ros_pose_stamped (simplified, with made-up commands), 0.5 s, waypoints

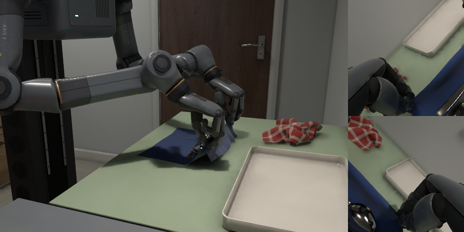R 514 -89 58, 12 -1 -99, 97 21 12, 0, tips 16 37 124, 24 48 124, 6 47 124, -14 43 56. L 517 136 59, 12 -1 -99, -97 23 -12, 0, tips 16 -38 124, 24 -51 125, 6 -45 123, -14 -42 56. Base. Camera 715 -835 333, -36 90 -26, 93 37 0
right_pose: {position: {x: 0.5139, y: -0.0894, z: 0.0584}, orientation: {x: 0.627, y: 0.776, z: 0.036, w: 0.050}}
right_gripper: {position: 0.0000}
right_thumb: {thumb_x: 0.0161, thumb_y: 0.0373, thumb_z: 0.1238}
right_index: {index_x: 0.0236, index_y: 0.0481, index_z: 0.1242}
right_middle: {middle_x: 0.0056, middle_y: 0.0468, middle_z: 0.1243}
right_ring: {ring_x: -0.0136, ring_y: 0.0429, ring_z: 0.0562}
left_pose: {position: {x: 0.5171, y: 0.1357, z: 0.0587}, orientation: {x: -0.618, y: 0.784, z: -0.042, w: 0.044}}
left_gripper: {position: 0.0000}
left_thumb: {thumb_x: 0.0163, thumb_y: -0.0384, thumb_z: 0.1236}
left_index: {index_x: 0.0238, index_y: -0.0507, index_z: 0.1250}
left_middle: {middle_x: 0.0056, middle_y: -0.0452, middle_z: 0.1233}
left_ring: {ring_x: -0.0135, ring_y: -0.0424, ring_z: 0.0562}
base: {forward: 0.0000, left: 0.0000, turn_left: 0.000}

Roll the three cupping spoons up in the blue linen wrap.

right_pose: {position: {x: 0.4197, y: -0.0881, z: 0.0337}, orientation: {x: 0.612, y: 0.771, z: 0.105, w: 0.141}}
right_gripper: {position: 0.0001}
right_thumb: {thumb_x: 0.0224, thumb_y: 0.0759, thumb_z: 0.1032}
right_index: {index_x: 0.0216, index_y: 0.0286, index_z: 0.1143}
right_middle: {middle_x: 0.0056, middle_y: 0.0293, middle_z: 0.1126}
right_ring: {ring_x: -0.0134, ring_y: 0.0424, ring_z: 0.0562}
left_pose: {position: {x: 0.4233, y: 0.1379, z: 0.0339}, orientation: {x: -0.602, y: 0.780, z: -0.110, w: 0.134}}
left_thumb: {thumb_x: 0.0223, thumb_y: -0.0764, thumb_z: 0.1029}
left_index: {index_x: 0.0217, index_y: -0.0283, index_z: 0.1139}
left_middle: {middle_x: 0.0056, middle_y: -0.0297, middle_z: 0.1124}
left_ring: {ring_x: -0.0134, ring_y: -0.0425, ring_z: 0.0561}
